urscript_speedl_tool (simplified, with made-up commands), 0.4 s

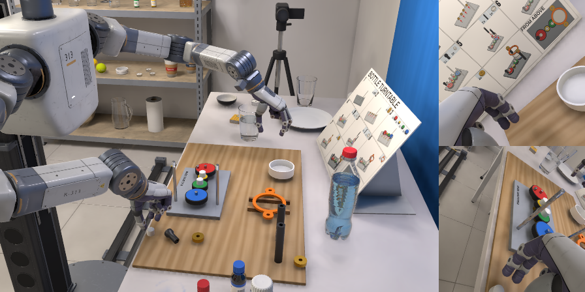R -168 636 837, 0 100 0, 44 0 90, 27, tips 15 26 124, 23 68 125, 6 68 125, -10 40 66, -22 39 59. L 162 587 1232, 0 100 0, -97 0 24, 50, tips 15 -14 124, 24 -80 125, 7 -80 126, -10 -40 66, -21 -39 60. Camera 689, 0 46 89, 100 0 0

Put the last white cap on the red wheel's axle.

right: speedl(in_tool([0.000, -0.001, 0.011, 0.00, 0.00, 0.00]), a=5)
right: rq_move(182)
right: set_thumb([0.000, 0.000, 0.000])
right: set_index([0.000, 0.000, 0.000])
right: set_middle([0.000, 0.000, 0.000])
right: set_ring([0.000, 0.000, 0.000])
right: set_little([0.000, 0.000, 0.000])
left: speedl(in_tool([0.000, 0.000, 0.000, 0.00, 0.00, 0.00]), a=5)
left: rq_move(120)
left: set_thumb([0.000, 0.000, 0.000])
left: set_index([0.000, 0.000, 0.000])
left: set_middle([0.000, 0.000, 0.000])
left: set_ring([0.000, 0.000, 0.000])
left: set_little([0.000, 0.000, 0.000])
